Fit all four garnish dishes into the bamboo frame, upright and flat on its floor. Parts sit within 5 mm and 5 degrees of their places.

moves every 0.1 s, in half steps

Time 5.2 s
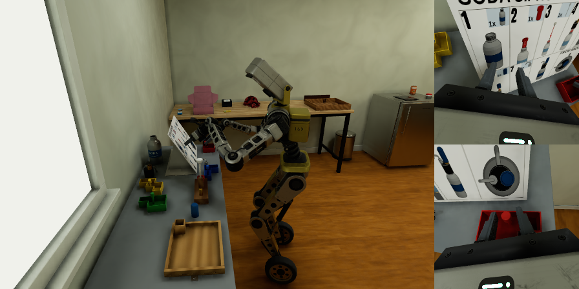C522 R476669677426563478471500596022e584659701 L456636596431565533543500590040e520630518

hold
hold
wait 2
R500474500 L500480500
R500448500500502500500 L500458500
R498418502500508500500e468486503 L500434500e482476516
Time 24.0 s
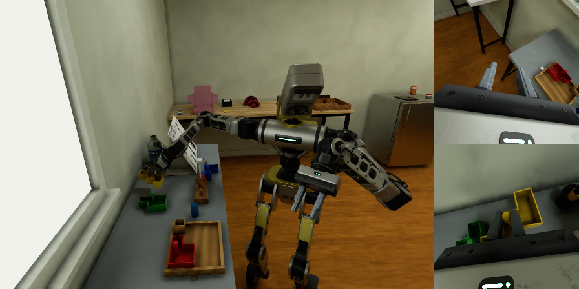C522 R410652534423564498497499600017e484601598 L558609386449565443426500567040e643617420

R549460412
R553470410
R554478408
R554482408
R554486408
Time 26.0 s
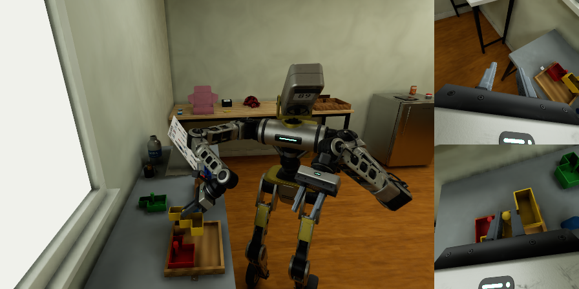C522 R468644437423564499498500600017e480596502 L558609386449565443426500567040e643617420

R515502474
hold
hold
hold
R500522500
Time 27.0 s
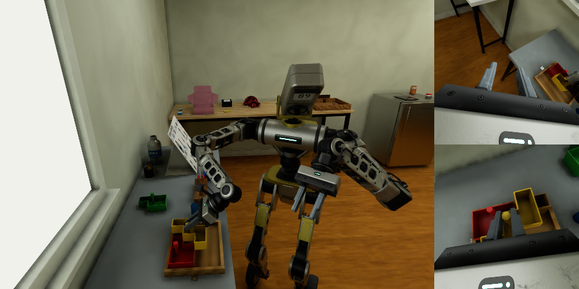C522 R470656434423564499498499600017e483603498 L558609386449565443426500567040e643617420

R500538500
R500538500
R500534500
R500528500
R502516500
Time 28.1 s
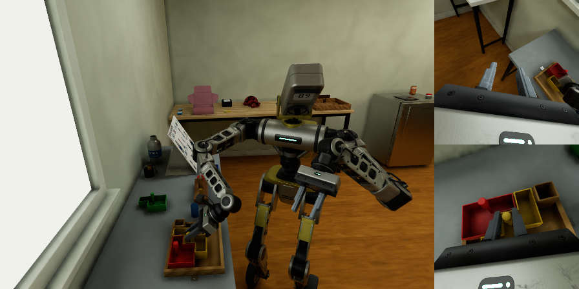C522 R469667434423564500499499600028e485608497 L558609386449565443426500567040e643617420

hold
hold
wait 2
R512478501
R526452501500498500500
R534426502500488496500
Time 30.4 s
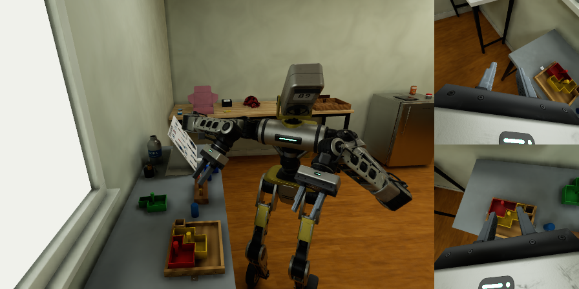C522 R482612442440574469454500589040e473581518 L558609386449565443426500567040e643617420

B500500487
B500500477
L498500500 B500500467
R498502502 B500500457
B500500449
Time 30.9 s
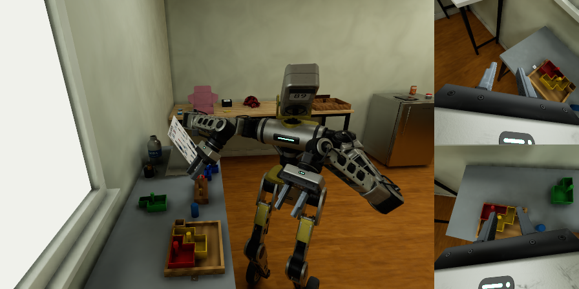C522 R473613454438574475463500593040e472581530 L544609390444565449433500574040e632617416

L498500502 B500500442
B500500436
B500500430
R500498502 L498498500 B500500425
B500500421
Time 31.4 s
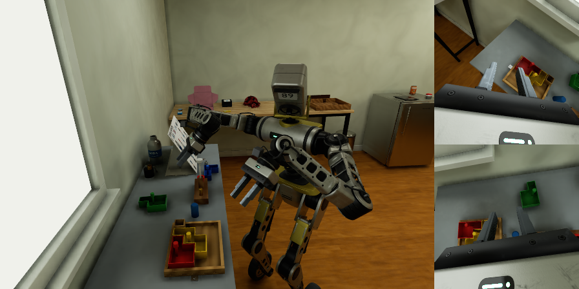C522 R458613486434574491487500599040e476581559 L511609407433565464453500588040e603617410

B500500419
R500500500 B500500418
B500500418
B500500419
B500500422
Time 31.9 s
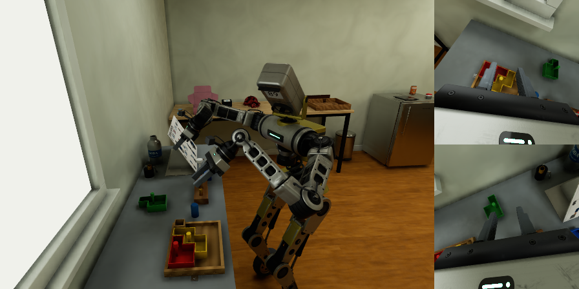C522 R451613528434574511517500599040e490581594 L477609437425565486481500598040e566617413

B500500425
B500500430
L502500500 B500500436
B500500443
R500500498 B500500450
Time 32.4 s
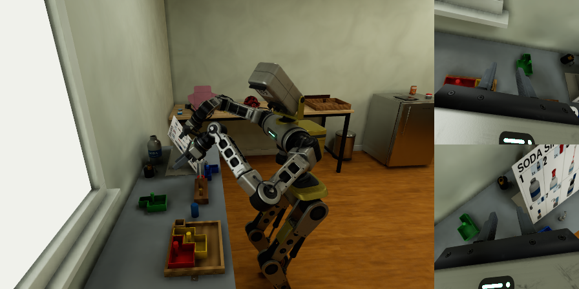C522 R455613564439574528541500591040e509581618 L458608469424565505506500600040e537617423

B500500458
L500500498 B500500468
B500500477
R500500498 B500500487
R500500496 L502500496
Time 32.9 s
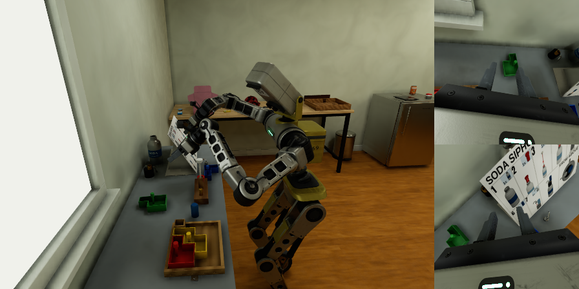C522 R460613579442574534551500586040e519581626 L452608485425565513517500598040e526617430

hold
hold
L500500502
hold
hold
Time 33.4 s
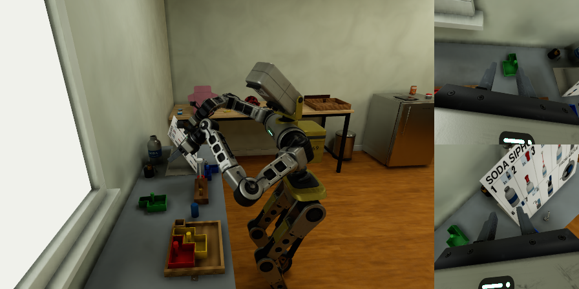C522 R460613579442574534551500586040e519581626 L452609484425565513517500598040e526617430

hold
L489520509
L478544518500502500500
L467566530
L460578537500504500500
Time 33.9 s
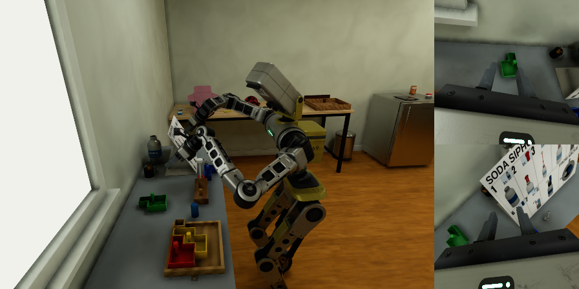C522 R460613579442574534551500586040e519581626 L447619489425565514519500598040e526621432

L454586541
L454590539500504500500
L454590539500504500500
L454588539500504500500
L456586541500504502500
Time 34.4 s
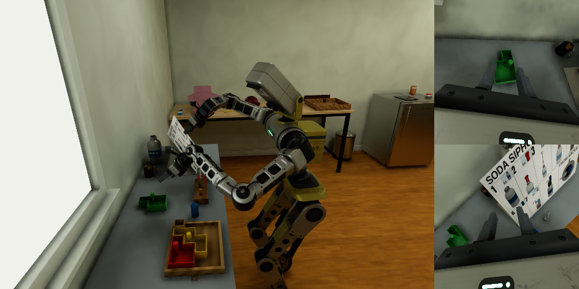C522 R460613579442574534551500586040e519581626 L435642499426565517522500598040e524630441

L460582537
L467566530500502500500
L476546521500502500500
L487522511
hold
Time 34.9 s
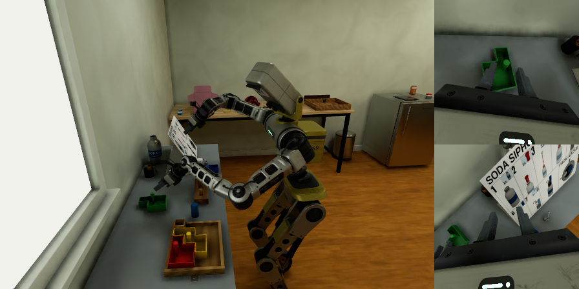C522 R460613579442574534551500586040e519581626 L428655505426565518524500597040e522634449

L500500500
hold
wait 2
L484514504
L467532510
L459548512
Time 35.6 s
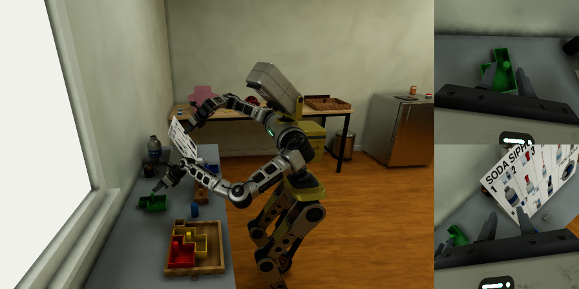C522 R460613579442574534551500586040e519581626 L425659506426565518524500597040e521634452

L461554510
L471548507
L481534506
L490516503
hold
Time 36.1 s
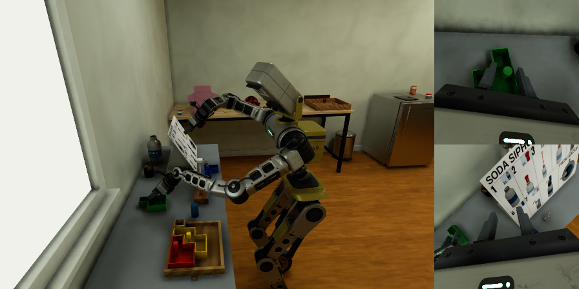C522 R460613579442574534551500586040e519581626 L418669508426565518524500597040e519635459

L500500500
L500500500500500500460
hold
hold
hold
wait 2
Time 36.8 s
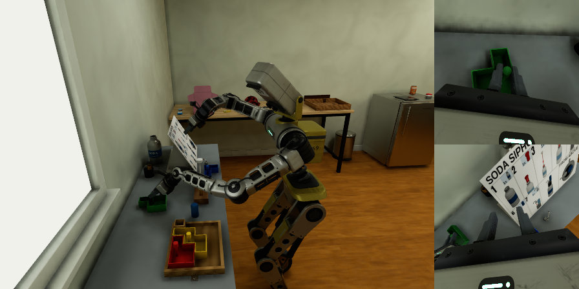C522 R460613579442574534551500586040e519581626 L418669508426565518524500597017e519635459

L500474500
L502448498e495488492
L513424487500502500500
L529418473498502500500
L547422455498504502500
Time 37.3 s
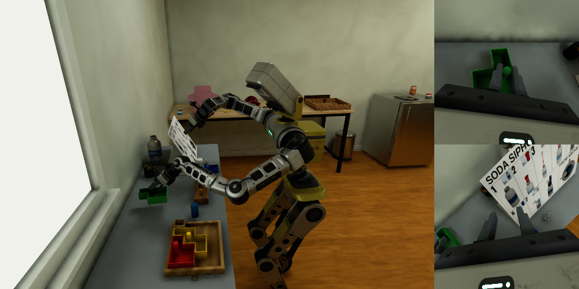C522 R459613579442574534551500586040e519581626 L422653504426565518525501597017e519632454

L564438441498504502500
L573456432498504502500
L577464429498504500500
L579472429498504500500
L581478429500504500500
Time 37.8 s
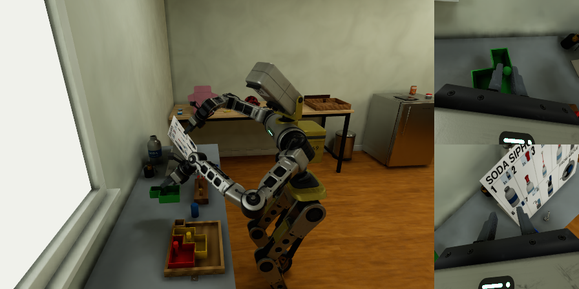C522 R460613579442574534551500586040e519581626 L442642486426564520528503596017e531630431

L583486427500504498500
L585492427500504498500
L587500430500504500500e595478425
L589506432502504500500e605468430
L589512434502504498500
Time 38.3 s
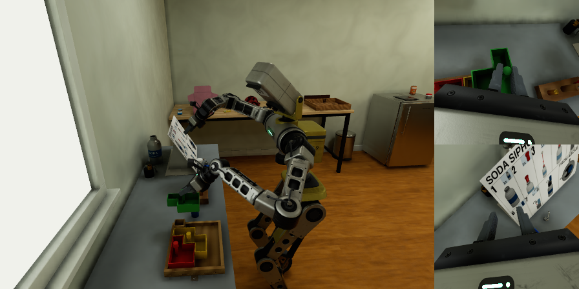C522 R460613579442574534551500586040e519581626 L465641467427564523531502595017e555625410

L592514438
L591516444502504498500
L587516452
L573510464502502498500
L554506476502502498500
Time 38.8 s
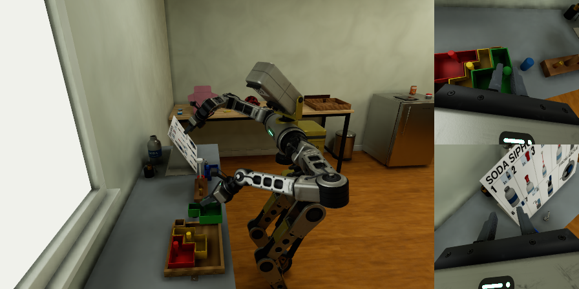C522 R460613579442574534551500586040e519581626 L486645455428564526534500594017e582598400

L529502487
hold
hold
hold
hold
L500500500
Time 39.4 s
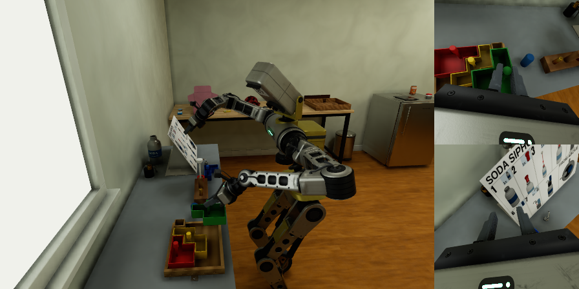C522 R460613579442574534551500586040e519581626 L489645454428565526534500594017e586592400

L490506503
L473518511
L463530514
L463540514498498500500
L475542511
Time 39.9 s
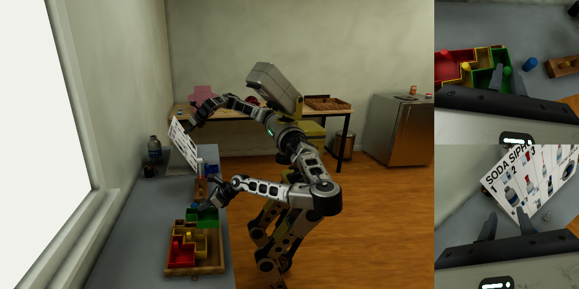C522 R460613579442574534551500586040e519581626 L481652457428565525534500594017e579605400

L488540505
L496536500
L500534500
L502534500
L500534500
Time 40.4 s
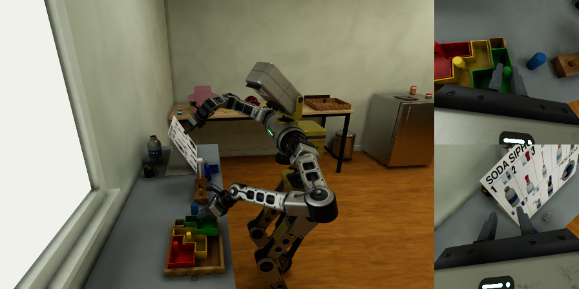C522 R460613579442574534551500586040e519581626 L480662457428565525533501594017e577611401

L500532500
L500528500
L502520500
hold
L500502500
L500502500
hold
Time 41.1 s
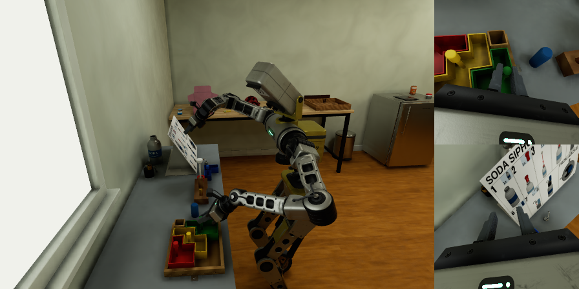C522 R460613579442574534551500586040e519581626 L480667457428565525533500594017e576614402

L500502500500500500511
hold
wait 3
L500500500
hold
hold
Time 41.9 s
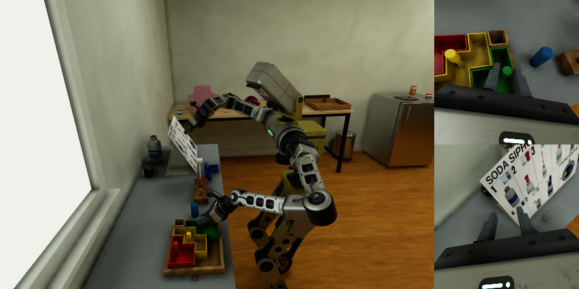C522 R460613579442574534551500586040e519581626 L480668457428565525533500594028e576615402

R512518499500502500500 L510480497
R526540497500506500500 L519458494
R540560496500508500500e498512500 L519434492493494493500
R550572493500510500500e498506498 L515422494489488487532
R555580492500512500500e495502492 L506410499486488483500
